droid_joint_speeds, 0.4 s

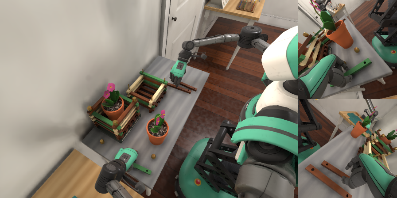R joints 93 49 -90 96 117 -64 -62, 487 -102 844, 0 0 -100, -17 98 0, 12, tips 15 28 124, 15 66 126, 6 44 74, -10 40 66, -21 39 60. L joints 68 93 -73 97 128 -66 -84, 409 413 815, -1 0 -100, -25 97 0, 2, tips 15 -35 124, 16 -60 125, 6 -43 71, -10 -40 63, -21 -39 57. Torso joints 188. Base. Camera 242 513 1514, 37 -49 -79, -80 -60 0

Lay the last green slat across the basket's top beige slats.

[0.00, 0.01, 0.00, 0.01, 0.00, 0.00, 0.00, 0.88, 0.000, 0.000, 0.000, 0.000, 0.000, 0.000, 0.000, 0.000, 0.000, 0.000, 0.000, 0.000, 0.000, 0.000, 0.000, 0.06, 0.08, 0.09, 0.08, 0.00, -0.09, 0.14, 1.00, 0.000, 0.000, 0.000, 0.000, 0.000, 0.000, 0.000, 0.000, -0.010, 0.000, 0.000, -0.006, 0.002, -0.003, -0.006, 0.000, 0.000, 0.000, 0.000]
